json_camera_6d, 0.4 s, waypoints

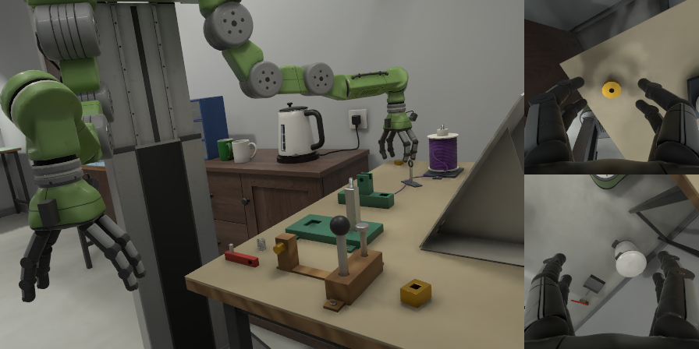R -257 155 568, 12 97 22, 99 -12 -4, 126, tips 18 -74 147, 18 74 147, -18 74 147, -18 -74 147. L 470 -65 1350, 12 97 21, 43 14 -89, 76, tips 19 45 147, 18 -47 147, -18 -47 147, -18 47 147. Base. Camera 322, -12 -97 -22
{"right": {"position": [-0.257, 0.155, 0.568], "rotation": [0.012, -0.220, 0.975, 0.992, -0.118, -0.039], "gripper": 0.126, "thumb": [0.018, -0.074, 0.147], "index": [0.018, 0.074, 0.147], "middle": [-0.018, 0.074, 0.147], "ring": [-0.018, -0.074, 0.147]}, "left": {"position": [0.470, -0.065, 1.350], "rotation": [0.894, -0.202, 0.399, 0.430, 0.143, -0.891], "gripper": 0.076, "thumb": [0.019, 0.045, 0.147], "index": [0.018, -0.047, 0.147], "middle": [-0.018, -0.047, 0.147], "ring": [-0.018, 0.047, 0.147]}, "base": [0.000, 0.000, 0.000]}

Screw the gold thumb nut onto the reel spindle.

{"right": {"position": [-0.256, 0.155, 0.568], "rotation": [0.012, -0.220, 0.975, 0.992, -0.118, -0.039], "gripper": 0.126, "thumb": [0.018, -0.074, 0.147], "index": [0.018, 0.074, 0.147], "middle": [-0.018, 0.074, 0.147], "ring": [-0.018, -0.074, 0.147]}, "left": {"position": [0.472, -0.049, 1.354], "rotation": [0.894, -0.207, 0.398, 0.430, 0.149, -0.890], "gripper": 0.068, "thumb": [0.019, 0.043, 0.147], "index": [0.018, -0.040, 0.147], "middle": [-0.018, -0.039, 0.147], "ring": [-0.018, 0.040, 0.147]}, "base": [0.000, 0.000, 0.000]}
